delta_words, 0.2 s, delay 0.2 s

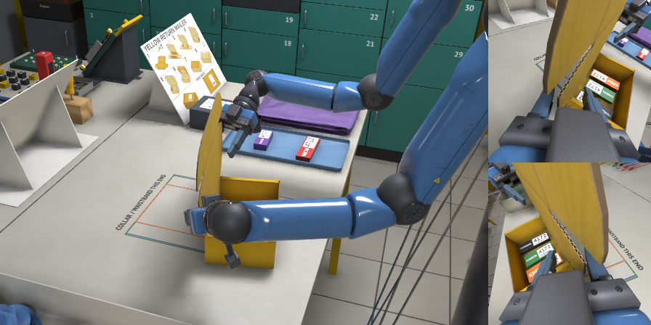R -44 717 1272, -43 52 -73, -86 0 51, 56. L -72 718 980, -29 52 81, 94 -1 34, 55. Base. Camera 877, 1 51 86, 100 -2 0

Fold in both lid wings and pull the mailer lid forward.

R right 4 up 1 close 40 L right 3 away 1 close 40 B500500500
